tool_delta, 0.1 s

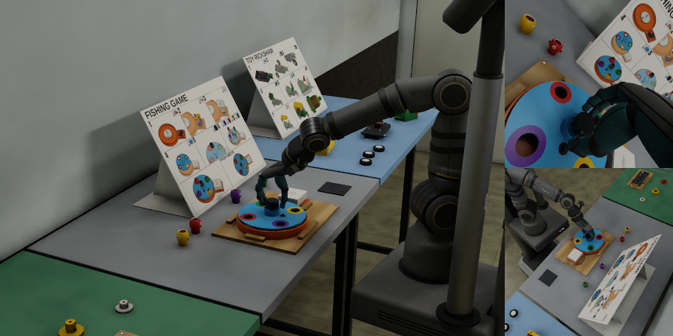R 49 690 1554, 1 100 0, -81 1 59, 42, tips 12 12 104, 20 67 106, 5 67 105. Base. Camera 761, 0 36 93, 100 0 0

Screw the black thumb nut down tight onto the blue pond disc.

R499502498499501447501t500500500i500500500m500500500 B500500500
